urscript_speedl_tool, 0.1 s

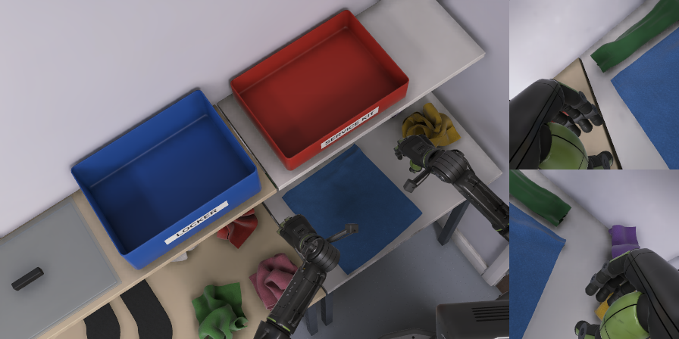R 239 1841 743, -3 100 7, -54 -7 84, 31, tips 15 24 125, 21 70 125, 4 70 125, -13 70 122, -28 72 110. L -51 1840 542, -4 100 5, 55 6 -84, 31, tips 15 -24 124, 21 -70 126, 4 -70 125, -13 -70 122, -27 -72 109. Base. Camera 1932, -9 92 37, 100 10 0

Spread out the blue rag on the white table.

speedl(in_tool([0.065, 0.021, 0.037, 0.00, 0.00, 0.00]), a=5) # right
rq_move(173) # right
set_thumb([0.000, 0.000, 0.000]) # right
set_index([0.000, 0.000, 0.000]) # right
set_middle([0.000, 0.000, 0.000]) # right
set_ring([0.000, 0.000, 0.000]) # right
set_little([0.000, 0.000, 0.000]) # right
speedl(in_tool([0.054, -0.004, 0.045, -0.01, -0.01, -0.09]), a=5) # left
rq_move(173) # left
set_thumb([0.000, 0.000, 0.000]) # left
set_index([0.000, 0.000, 0.000]) # left
set_middle([0.000, 0.000, 0.000]) # left
set_ring([0.000, 0.000, 0.000]) # left
set_little([0.000, 0.000, 0.000]) # left
set_base([0.000, 0.000, 0.00])
